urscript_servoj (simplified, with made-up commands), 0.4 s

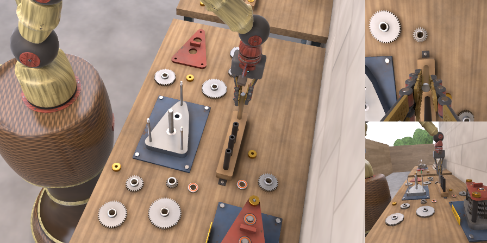R joints 5 21 26 89 0 44 -75, 629 -50 974, 1 0 -100, 94 -34 0, 14. Torso joints 260. Camera 385 -898 2018, 4 59 -80, 100 -6 0
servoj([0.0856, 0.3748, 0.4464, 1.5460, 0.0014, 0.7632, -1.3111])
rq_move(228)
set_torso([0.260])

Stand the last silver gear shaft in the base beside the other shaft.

servoj([0.0858, 0.2123, 0.4482, 1.6758, 0.0022, 0.7948, -1.3116])
rq_move(255)
